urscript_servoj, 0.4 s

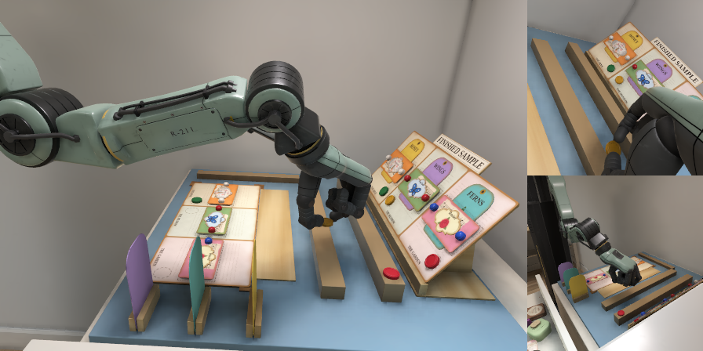R joints 27 31 77 24 -76 -39, 718 -218 80, 4 0 -100, 98 21 4, 8, tips 23 36 129, 24 73 131, 8 54 76, -13 52 68. Torso joints 616. Camera 440 -684 378, 30 88 -37, 95 -31 4
servoj([0.4736, 0.5350, 1.3362, 0.4225, -1.3296, -0.6773])
rq_move(238)
set_thumb([0.023, 0.036, 0.129])
set_index([0.024, 0.073, 0.131])
set_middle([0.008, 0.054, 0.076])
set_ring([-0.013, 0.052, 0.068])
set_torso([0.616])

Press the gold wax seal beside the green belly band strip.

servoj([0.4011, 0.3121, 1.6933, 0.3769, -1.4356, -0.5598])
rq_move(255)
set_thumb([0.023, 0.043, 0.125])
set_index([0.025, 0.065, 0.127])
set_middle([0.008, 0.053, 0.077])
